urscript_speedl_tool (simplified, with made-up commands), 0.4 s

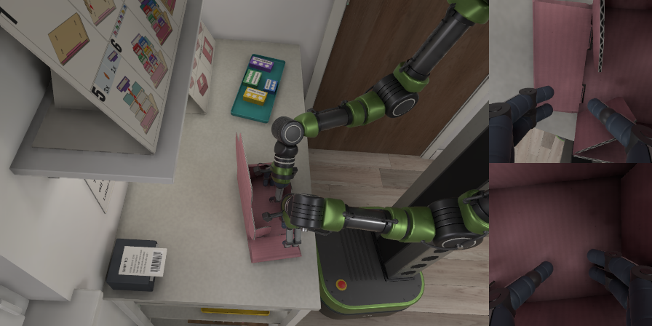R 152 1002 562, -14 99 0, -15 -2 99, 40, tips 0 -29 146, 12 28 146, -12 29 147. L 189 976 407, 2 99 -13, -16 13 98, 40, tips 0 29 146, 12 -28 147, -12 -28 146. Base. Camera 1823, 6 83 55, 100 -7 0

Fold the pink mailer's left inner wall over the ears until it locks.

right: speedl(in_tool([0.000, 0.000, 0.000, 0.00, 0.00, 0.00]), a=5)
right: rq_move(175)
right: set_thumb([0.000, 0.000, 0.000])
right: set_index([0.000, 0.000, 0.000])
right: set_middle([0.000, 0.000, 0.000])
left: speedl(in_tool([-0.004, 0.000, 0.038, 0.33, -0.01, 0.00]), a=5)
left: rq_move(173)
left: set_thumb([0.000, 0.000, 0.000])
left: set_index([0.000, 0.000, 0.000])
left: set_middle([0.000, 0.000, 0.000])
set_base([0.000, 0.000, 0.000])
